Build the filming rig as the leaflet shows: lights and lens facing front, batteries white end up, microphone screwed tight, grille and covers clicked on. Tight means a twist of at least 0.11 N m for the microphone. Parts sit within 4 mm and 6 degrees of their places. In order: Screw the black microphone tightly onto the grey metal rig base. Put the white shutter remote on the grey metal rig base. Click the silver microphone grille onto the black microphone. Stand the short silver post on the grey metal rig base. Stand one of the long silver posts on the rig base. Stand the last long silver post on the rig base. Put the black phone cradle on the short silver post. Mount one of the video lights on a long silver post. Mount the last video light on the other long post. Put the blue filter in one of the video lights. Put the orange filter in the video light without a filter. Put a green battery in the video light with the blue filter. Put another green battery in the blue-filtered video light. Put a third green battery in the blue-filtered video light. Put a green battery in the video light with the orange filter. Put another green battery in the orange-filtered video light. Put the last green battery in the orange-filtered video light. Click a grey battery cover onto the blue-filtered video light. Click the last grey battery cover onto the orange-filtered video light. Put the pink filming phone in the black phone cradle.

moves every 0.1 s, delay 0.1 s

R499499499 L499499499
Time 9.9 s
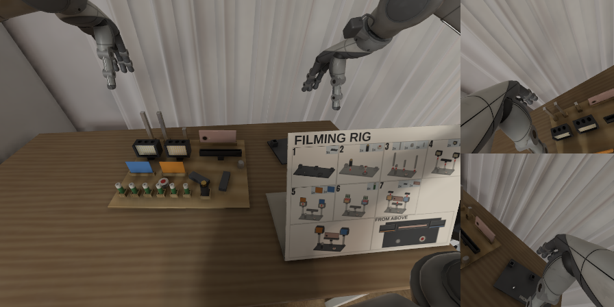C541 R563552369500600500479500598104t509490633i525612635m507613635r489613631e636539306 L436538367500600500520500402104t509510633i525388635m506387635r489387631e375522292 E488541

E492500
E471499
E439499
E405498
R500499498 E376498
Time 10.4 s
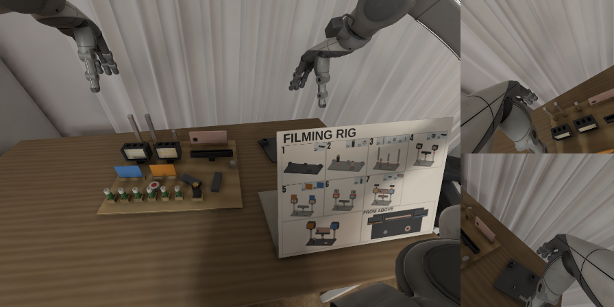C541 R543552377500600500466500594104t509490633i525612635m507613635r489613631e625539324 L418538357500600500534500406104t509510633i525388635m506387635r489387631e368522273 E480541

E356497
E347497
E349497
E363498
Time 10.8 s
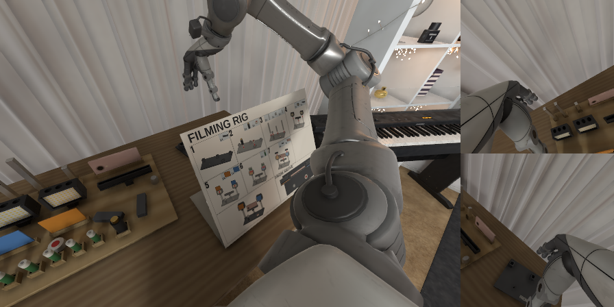C541 R469553379500600500425500566104t509490633i525612635m507613635r489613631e566539373 L368538300500600500575500434104t509510633i525388635m506387635r489387631e365522203 E451541

E387498
E419499
hold
hold
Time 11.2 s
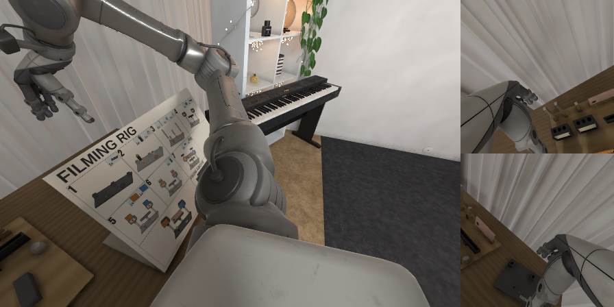C540 R398553340500600500401500517104t509490633i525612635m507613635r489613631e484539385 L353538221500600500599500483104t509510633i525388635m506387635r489387631e401523137 E419540

hold
hold
hold
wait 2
R501497499 L502498499
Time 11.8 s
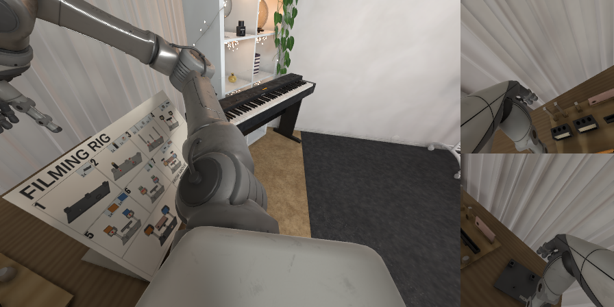C540 R393553335500600500401500512104t509490633i525612635m507613635r489613631e477539385 L354538214500600500599500488104t509510633i525388635m506387635r489387631e405523132 E417540

R501493499e497495500 L502494499e499495501
R501486499e498488500 L501486499e499488501
R501478499e497481499 L501478499e499481501
R502472499e496478499 L502473498e499478502
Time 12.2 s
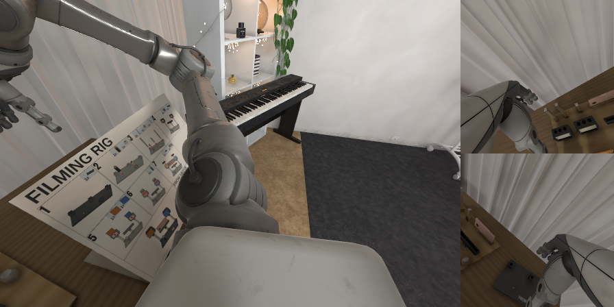C540 R393552336500600500401500512104t509490633i525612635m507613635r489613631e477539384 L354537214500600500599500488104t509510633i525388635m506387635r489387631e406522132 E417540

R501471499e495477499 L501471499e499476502
R501474498e496477499 L501474499e499477502
R501477498e497479499 L501478499e499479501
R501478499e498480500 L501479499e499480501
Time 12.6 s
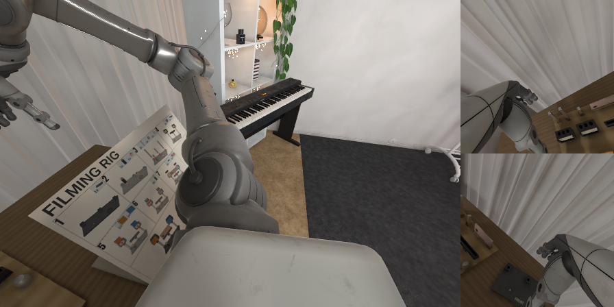C540 R393551335500600500401500512104t509490633i525612635m507613635r489613631e476538384 L354536214500600500599500488104t509510633i525388635m506387635r489387631e406522133 E417540

R501478499e498480500 L501478499e499480501
R501478499e498480500 L501478499e499480501
R501479499e498480500 L502479498e499480500
R501483499e500481500 L501483498e499482499
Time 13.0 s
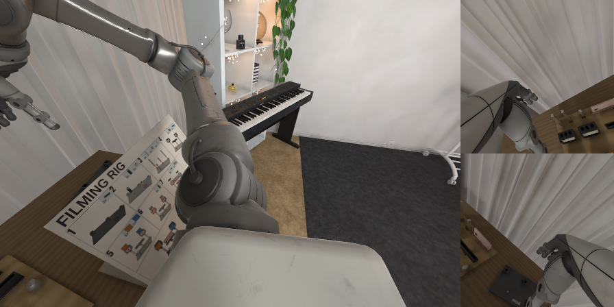C540 R393551335500600500401500512104t509490633i525612635m507613635r489613631e476540384 L354536214500600500599500488104t509510633i525388635m506387635r489387631e406523133 E417540

R501489499e500488500 L501490499e499489499
L501497499
R501499499
hold
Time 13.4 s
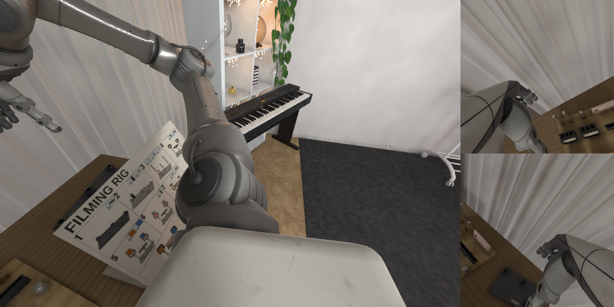C540 R393553336500600500401500512104t509490633i525612635m507613635r489613631e477539384 L354538214500600500599500488104t509510633i525388635m506387635r489387631e406523132 E417540

hold
hold
B499498496
B497491487
B493482474
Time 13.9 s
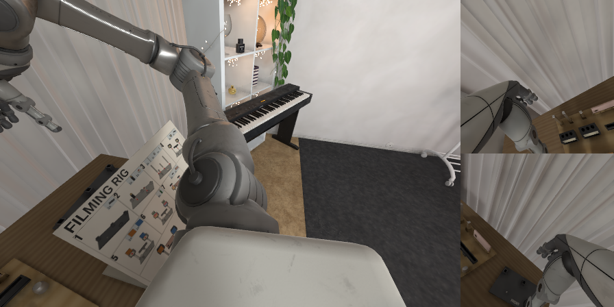C540 R393552336500600500401500512104t509490633i525612635m507613635r489613631e479539386 L354538214500600500599500488104t509510633i525388635m506387635r489387631e406522134 E417540

B490474460
B486466448
B483459438
B480454430
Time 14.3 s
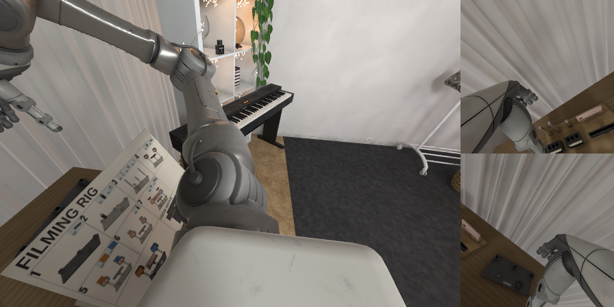C540 R394552336500600500401500512104t509490633i525612635m507613635r489613631e483539388 L355538214500600500599500487104t509510633i525388635m506387635r489387631e405522138 E417540

B479452424
B478450421
B478450421
B478451424
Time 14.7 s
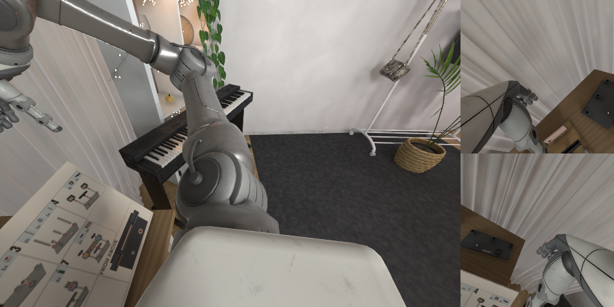C540 R393552335500600500401500512104t509490633i525612635m507613635r489613631e484539388 L354538214500600500599500488104t509510633i525388635m506387635r489387631e405522138 E417540

B480454428
B483458435
B486465445
B489472458
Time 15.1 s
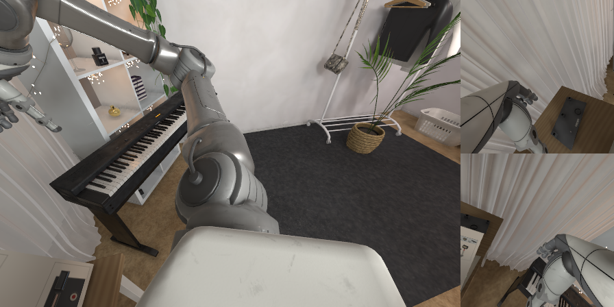C540 R393552335500600499401500512104t509490633i525612635m507613635r489613631e480539385 L354537214500600499599500488104t509510633i525388635m506387635r489387631e404522134 E417540

B492481470
B496490484
hold
hold
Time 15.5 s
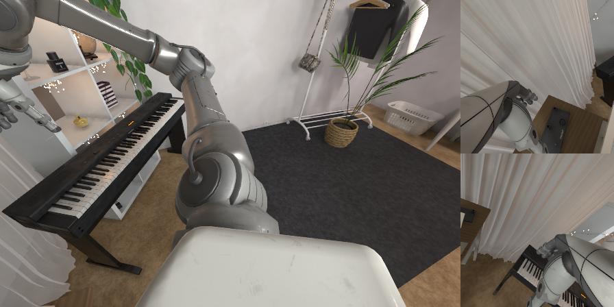C540 R394553335500600500401500512104t509490633i525612635m507613635r489613631e480539385 L355538214500600500599500488104t509510633i525388635m506387635r489387631e408522133 E417540

hold
hold
hold
hold
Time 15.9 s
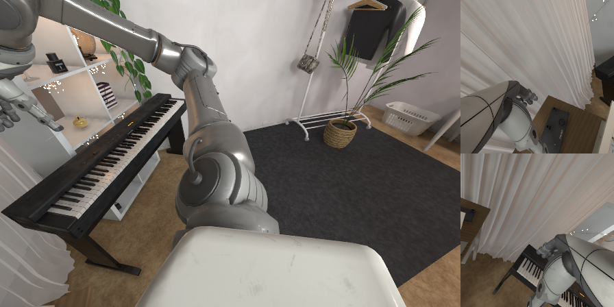C540 R394552336500600500401500512104t509490633i525612635m507613635r489613631e480538386 L355538215500600500599500488104t509510633i525388635m506387635r489387631e407522133 E417540

hold
hold
E502500
E513499
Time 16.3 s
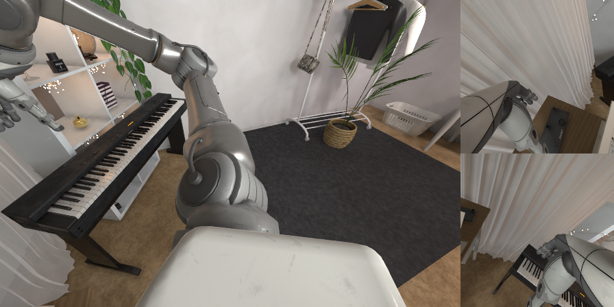C540 R395552336500600500401500512104t509490633i525612635m507613635r489613631e480538386 L356538215500600500599500488104t509510633i525388635m506387635r489387631e407522133 E417540

E532498
E558496
E585495
E612494
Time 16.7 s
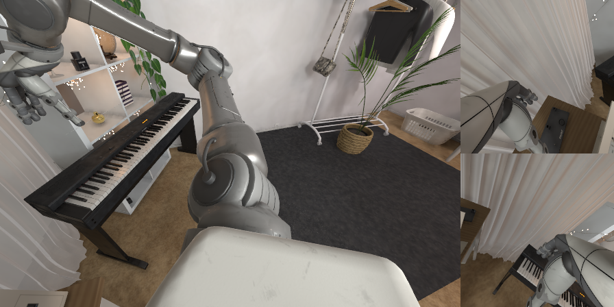C539 R410552350500600500404500526104t509490633i525612635m507613635r489613631e503539387 L354538236500600500596500473104t509510633i525388635m506387635r489387631e394522148 E425540

E635492
E654491
E668490
E677490
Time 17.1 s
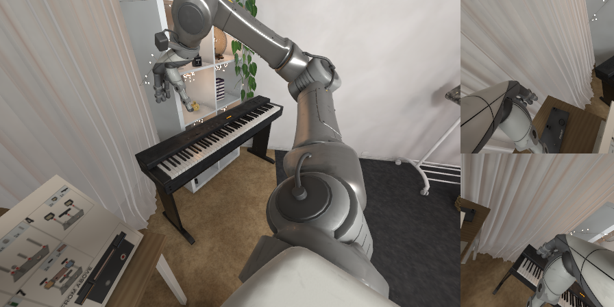C538 R487553381500600500433500574104t509490633i525612635m507613635r489613631e585539363 L379539314500600500567500426104t509510633i525388635m506387635r489387631e365523219 E457538

E681490
E680490
E673490
E661491
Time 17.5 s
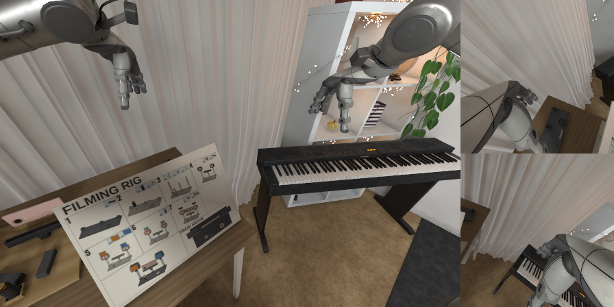C535 R592553350500600500502500600104t509490633i525612635m507613635r489613631e651540270 L468539376500600500498500400104t509510633i525388635m506387635r489387631e392523316 E501535

E644492
E623493
E598494
E570496
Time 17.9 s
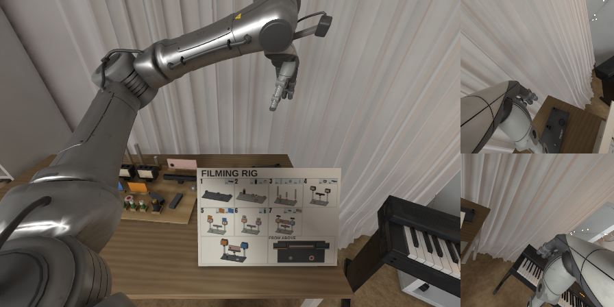C534 R643554278500600500558500581104t509490633i525612635m507613635r489613631e646540179 L555540370500600500442500419104t509510633i525388635m506387635r489387631e459524363 E535533

E541498
hold
hold
hold
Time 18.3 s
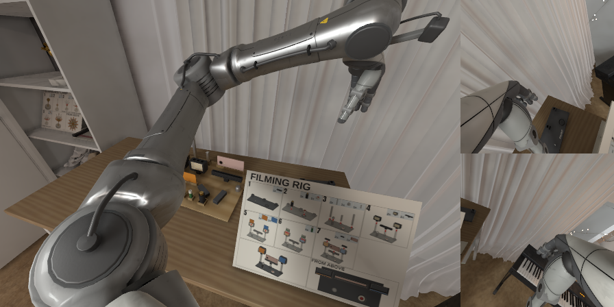C533 R649554251500600500572500569104t509490633i525612635m507613635r489613631e633540153 L580540358500600500428500431104t509510633i525388635m506387635r489387631e484524369 E546533

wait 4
Lr500502500
Lr499521500
Li501500500r499555485
Lr500561458
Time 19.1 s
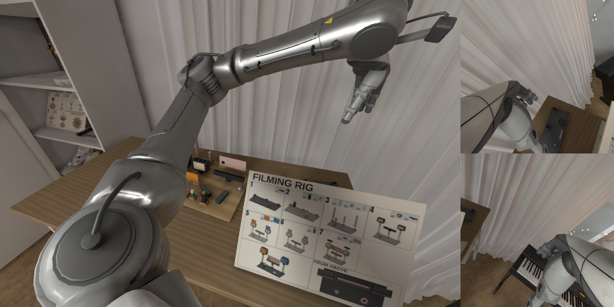C533 R649554250500600500573500569104t509490633i525612635m507613635r489613631e633540152 L580540357500600500427500431104t509510633i525388635m506387635r488403632e485524369 E546533

Lr501540445
Lr502513460
hold
Lr500500495
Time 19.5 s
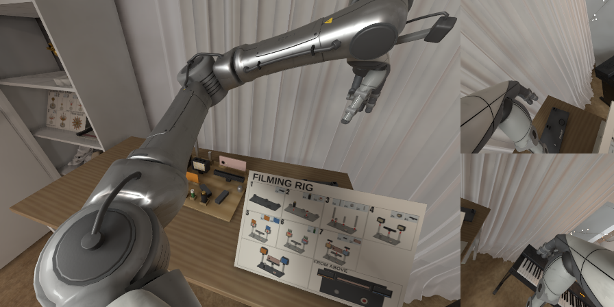C533 R649554250500600500573500569104t509490633i525612635m507613635r489613631e633540152 L580540357500600500427500431104t509510633i526388635m506387635r489457574e485524369 E546533

R500501499 L499501498t501496501i500502501m500502500
R498502505 L493505499500502500500t501493501i500506501m500505500r500500499
R496504514501499501500 L486511501500504500500t501491500i500509500m500508500
R493507526502497503500 L475519505500506500500t502491500i500508499m500510500
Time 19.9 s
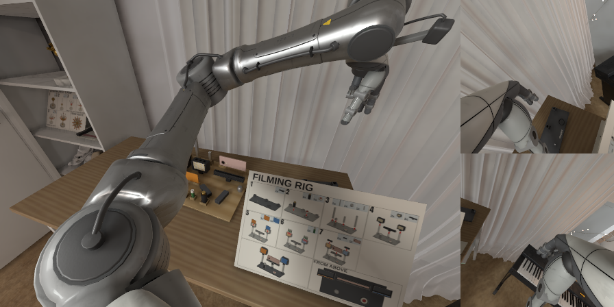C533 R649555251500600500573500569104t509490633i525612635m507613635r489613631e633541154 L579541357500600500427500432099t509506634i526392636m506390635r489457572e483525370 E546533

R490510536503496505500 L466526507500509500500t502490500m500510500
R488513543504495506500 L459531508500512500500t502490500i500505499m500511500
R488513547505495506500 L456534508500514500500t502490500i500507500m500510500
R488513548506494507500 L455535508499516500500t502490500i500510500m500511500
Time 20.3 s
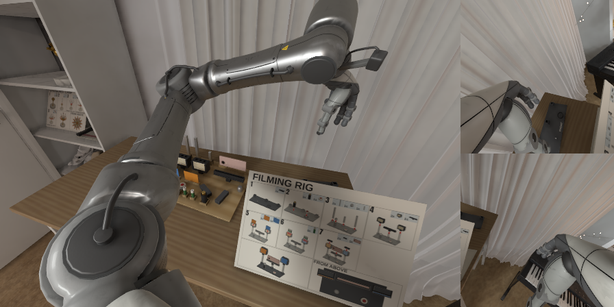C533 R644559268492600504568503573104t509490633i525612635m507613635r489613631e641548171 L564553361500600501417501444071t512491634i526402635m506405635r489457571e459534373 E546533

R487513548506494507500 L454535508499517501500t502490500i500510500m500510500
R488514548506494507500 L454535509499518501500t502491500i500510500m500511500
R488514547506494507500 L455535509500518500500t501491500i500510500m500510500
R489513544505495506500 L455534509500519500500t500498500i500510500m500505500
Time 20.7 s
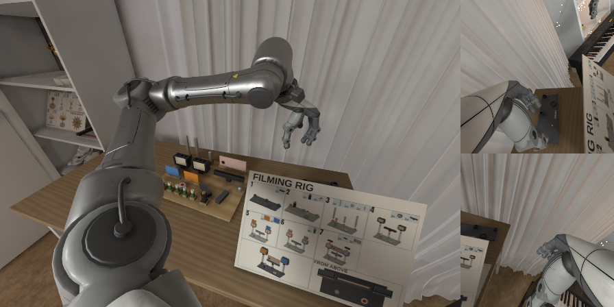C533 R639564290481598510561504579104t509490633i525612635m507613635r489613631e644555188 L546568365500600500406500466046t514479634i526416635m506419635r489457571e432537367 E546533

R490511539504496505500 L455534509499519500500t500498500i500505500m500503500
R493508529503498503500 L454535509499520500500t500501500i500499500
R496506518502499502500 L455535509499519500500t500492499i500502500m500505499r500500499
R498502507 L455534509500519500500t500499500i500501500m500501500r500499500
